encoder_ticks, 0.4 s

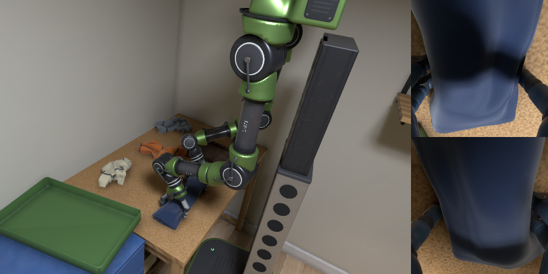R joints -33 -4 77 25 -103 40, 284 -34 18, 0 0 -100, 99 -13 1, 87, tips 0 -52 146, 12 52 147, -12 52 147. L joints -12 -9 82 3 -112 4, 299 172 18, 1 0 -100, -99 14 -1, 85, tips 0 51 146, 12 -51 147, -12 -51 147. Torso joints 816. Base. Camera -36 956 939, 25 -81 -52, -92 -37 13
1669,2000,2920,2336,874,2504,87,0,-52,146,12,52,147,-12,52,147,1916,1944,2975,2077,775,2092,85,0,51,146,12,-51,147,-12,-51,147,816,0,0,2048

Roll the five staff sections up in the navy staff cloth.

1626,1962,2958,2359,892,2542,107,0,-61,146,12,63,146,-12,64,146,1911,1900,3015,2080,778,2097,84,0,51,146,12,-51,147,-12,-51,147,816,0,0,2048
